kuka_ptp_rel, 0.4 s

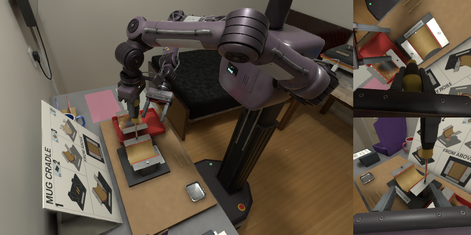R joints 54 79 -89 134 -3 -14 -115, 441 -99 169, 59 66 -46, 74 -67 0, 70. L joints 121 -9 -120 67 -69 41 122, 525 -70 254, 0 0 -100, 69 72 0, 29. Torso joints 783. Base. Camera 666 485 735, -37 -64 -67, -90 44 8

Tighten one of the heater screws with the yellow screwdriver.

R: PTP_REL {A1 0.03, A2 -0.02, A3 0.02, A4 -0.07, A5 -0.05, A6 0.05, A7 0.06}
L: PTP_REL {A1 5.02, A2 -1.11, A3 -6.88, A4 4.31, A5 11.53, A6 4.98, A7 -41.05}
L: GRIP(0.0)
